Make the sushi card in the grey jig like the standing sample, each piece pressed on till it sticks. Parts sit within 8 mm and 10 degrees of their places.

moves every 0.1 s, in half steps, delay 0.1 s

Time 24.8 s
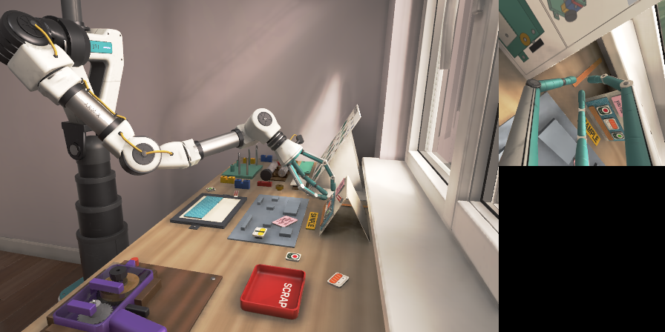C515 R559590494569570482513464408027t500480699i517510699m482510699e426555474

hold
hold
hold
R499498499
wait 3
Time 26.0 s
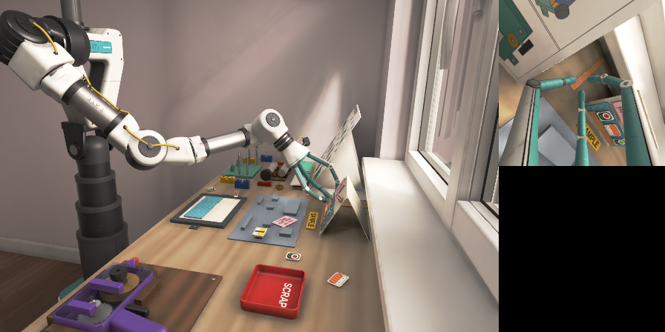C515 R563592493566573483514466407027t500480699i517510699m482510699e431550473

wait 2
Rt500498501
hold
Rt500501501i498499500m501499501
Rt500504501i493496500m506496501
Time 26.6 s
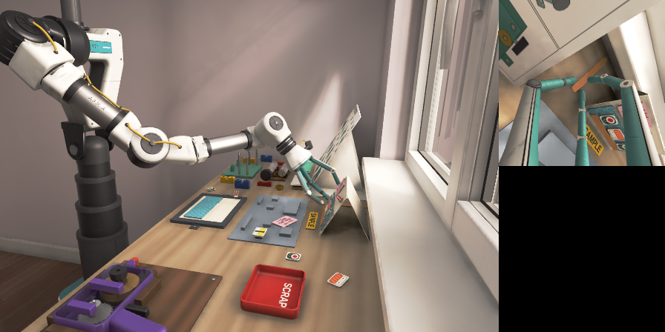C515 R564595493565574483514466407026t500482699i517510699m483510699e432549474

Ri496498500m508495500
Rt500505500i496498500m505497500
Rt500502499i498499499m502498499
Rt500506498i492495497m507495497
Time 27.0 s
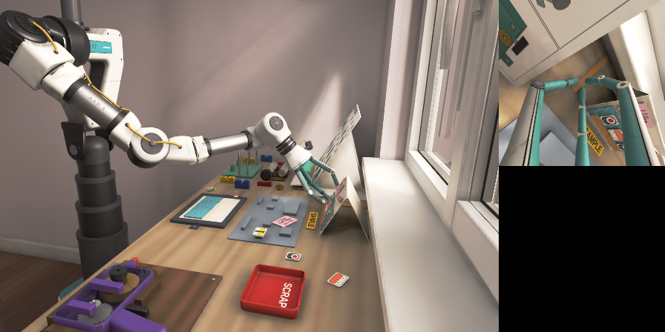C515 R564596493565574483514466407013t500487700i512507699m490507700e432549474

Rt500510497i487493496m512492495
R499500501t500511497i488493496m513491495
hold
Rt500508497
